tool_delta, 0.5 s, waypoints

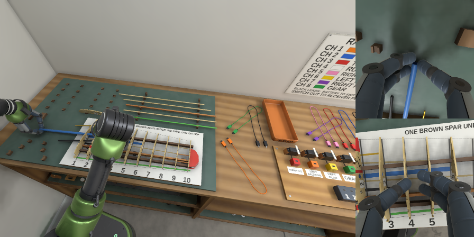R -205 548 333, 5 93 37, 99 0 -14, 9, tips 0 -14 146, 12 12 147, -12 13 147. L -600 615 407, 8 100 -1, 7 1 100, 4, tips 0 12 146, 12 -7 146, -12 -11 147. Base. Camera 650, 3 79 62, 100 -4 0

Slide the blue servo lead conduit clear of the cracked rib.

R500501500500500500501t500500500i500501500m500500500 L500500504500499500501t500501500i500499500m500499500 B500499500
